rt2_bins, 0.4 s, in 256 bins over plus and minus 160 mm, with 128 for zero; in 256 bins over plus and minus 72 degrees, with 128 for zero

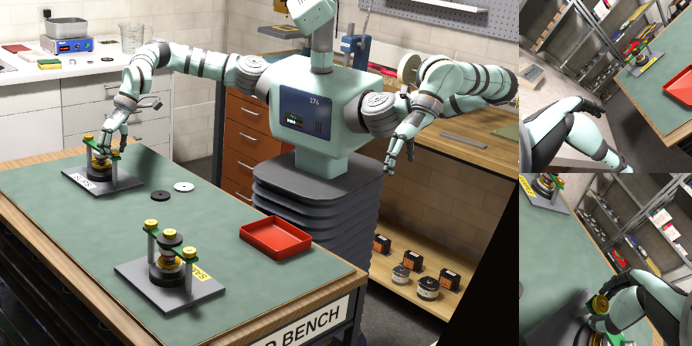R 571 -277 124, -1 -1 -100, 99 10 -1, 34, tips 13 16 104, 21 63 105, 5 63 105. L 397 459 282, 0 0 -100, -100 0 0, 81, tips 13 10 103, 18 -89 104, 3 -90 105. Camera 1548 995 767, -72 -57 -40, -64 76 7

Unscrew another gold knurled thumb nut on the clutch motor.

0 129 129 128 128 127 43 146 128 128 128 128 128 128 128 128 128 128 128 128 128 128 128 0 128 128 128 128 128 128 128 128 128
